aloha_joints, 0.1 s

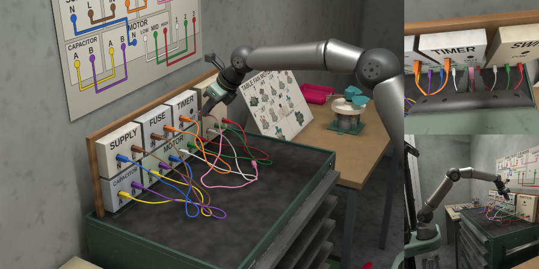R joints 29 33 29 71 -15 44 -1, 745 -111 1142, 59 0 -81, 0 -100 0, 12. Torso joints 498. Camera -7 1069 1732, 49 -76 -43, -85 -53 -3
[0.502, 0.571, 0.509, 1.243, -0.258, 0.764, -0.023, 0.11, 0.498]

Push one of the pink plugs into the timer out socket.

[0.482, 0.600, 0.501, 1.196, -0.267, 0.781, -0.020, 0.00, 0.498]
